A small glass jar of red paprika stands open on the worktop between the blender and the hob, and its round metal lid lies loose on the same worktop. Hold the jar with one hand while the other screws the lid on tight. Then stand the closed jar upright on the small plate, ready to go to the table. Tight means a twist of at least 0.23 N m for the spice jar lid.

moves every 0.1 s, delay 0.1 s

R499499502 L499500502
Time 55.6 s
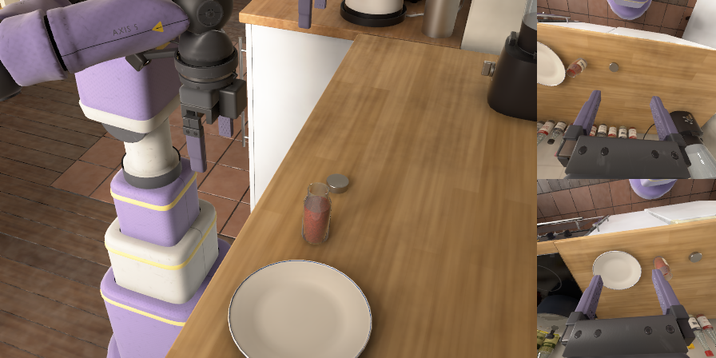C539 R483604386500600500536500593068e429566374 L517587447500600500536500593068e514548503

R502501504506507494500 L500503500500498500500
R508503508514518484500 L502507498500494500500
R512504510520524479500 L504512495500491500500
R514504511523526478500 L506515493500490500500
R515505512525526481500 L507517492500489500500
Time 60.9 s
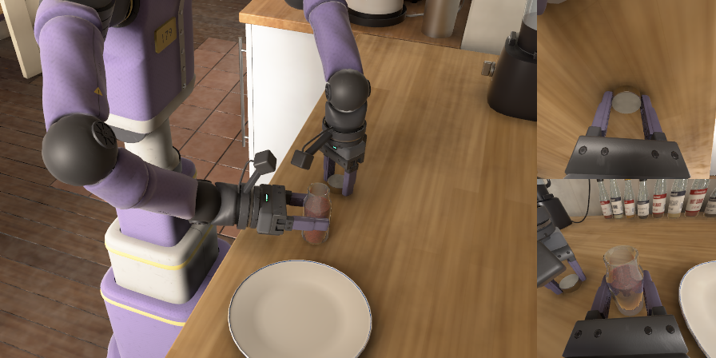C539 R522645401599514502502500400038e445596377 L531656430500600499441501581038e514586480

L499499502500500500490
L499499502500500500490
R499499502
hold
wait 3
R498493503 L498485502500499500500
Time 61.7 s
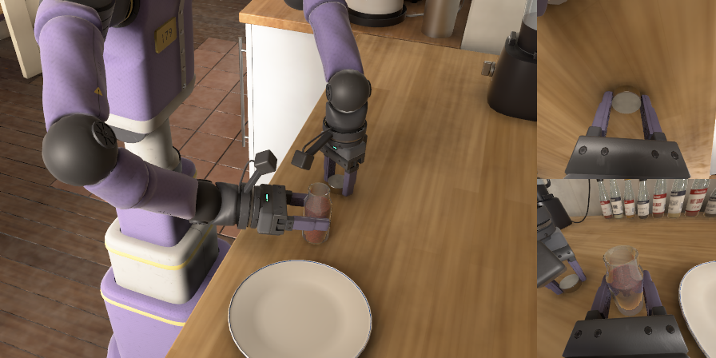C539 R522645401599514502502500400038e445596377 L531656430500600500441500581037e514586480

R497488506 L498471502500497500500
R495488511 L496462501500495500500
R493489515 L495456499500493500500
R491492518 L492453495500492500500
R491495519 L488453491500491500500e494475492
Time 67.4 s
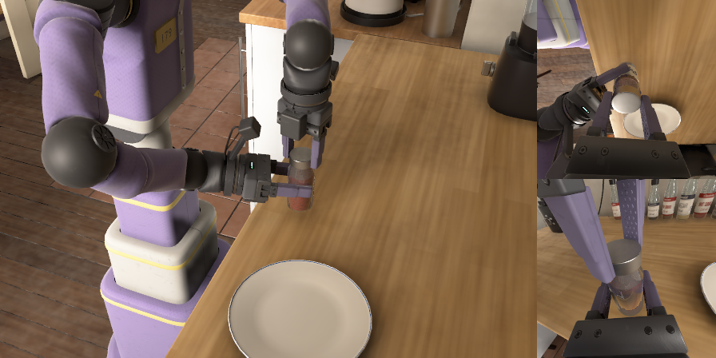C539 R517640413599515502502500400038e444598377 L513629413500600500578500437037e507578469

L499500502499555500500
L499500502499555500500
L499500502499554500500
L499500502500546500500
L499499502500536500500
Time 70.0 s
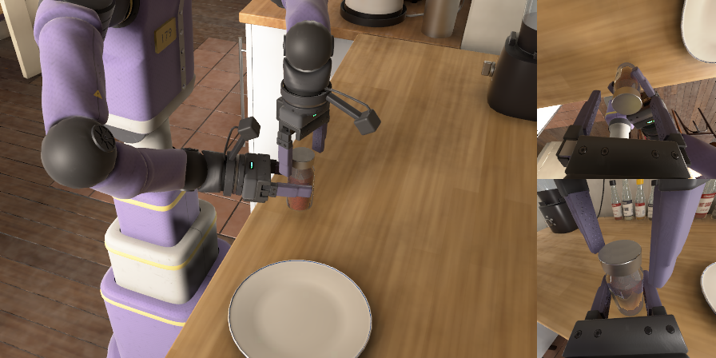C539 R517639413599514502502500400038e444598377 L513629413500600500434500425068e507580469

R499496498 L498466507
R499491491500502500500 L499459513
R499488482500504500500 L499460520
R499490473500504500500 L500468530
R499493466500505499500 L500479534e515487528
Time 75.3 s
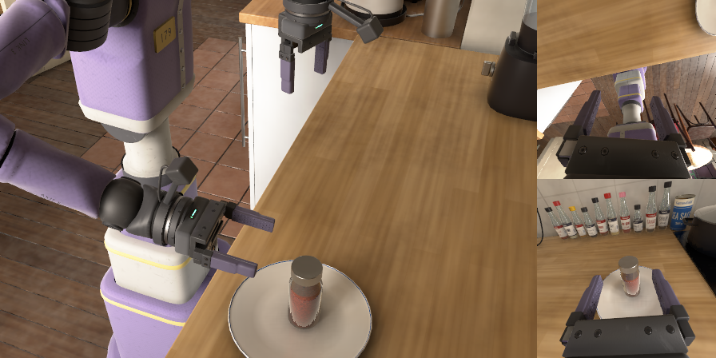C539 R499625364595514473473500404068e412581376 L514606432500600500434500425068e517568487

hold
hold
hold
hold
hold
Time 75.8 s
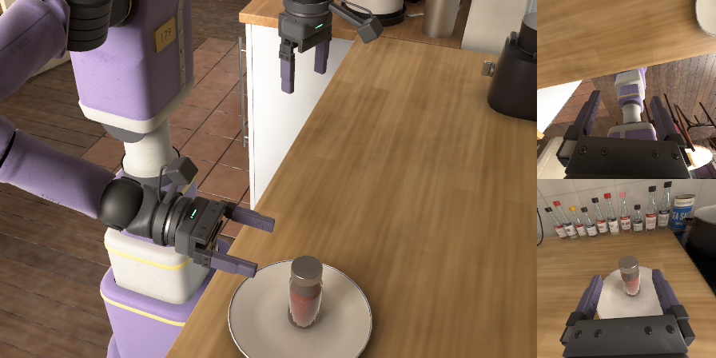C539 R499625364595514473473500404068e412581376 L514606432500600500434500425068e517568487

done
